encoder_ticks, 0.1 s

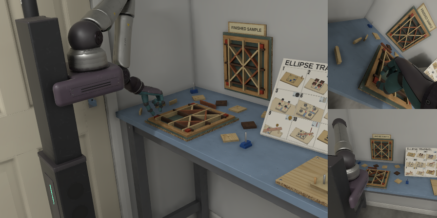R joints -31 68 -5 138 25 -67 12, 359 62 933, 15 -12 -98, 99 -2 15, 11, tips 15 29 124, 15 65 125, 6 43 74, -10 40 66, -22 39 60. Torso joints 887. Base. Camera -475 -1225 1508, 53 78 -35, 81 -59 -8
1690,2823,1995,3622,2336,1288,2183,11,15,29,124,15,65,125,6,43,74,-10,40,66,-22,39,60,887,0,0,2048

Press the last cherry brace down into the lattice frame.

1690,2823,1995,3622,2336,1288,2183,22,15,19,126,15,77,127,5,44,84,-10,40,66,-21,39,60,887,0,0,2048
